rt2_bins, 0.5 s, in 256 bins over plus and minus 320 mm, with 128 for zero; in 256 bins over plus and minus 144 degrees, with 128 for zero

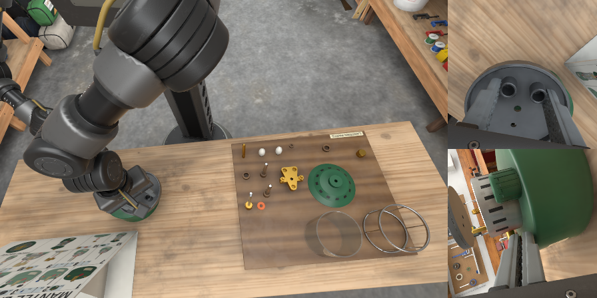R 473 -19 85, 35 89 -30, -11 -27 -96, 3. L 561 139 177, 0 0 -100, 73 -69 0, 49. Base. Camera 651 413 735, -43 -13 -89, -17 98 -6

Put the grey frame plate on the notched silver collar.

0 128 128 128 128 128 128 239 127 94 128 128 128 97 164 128 128 128
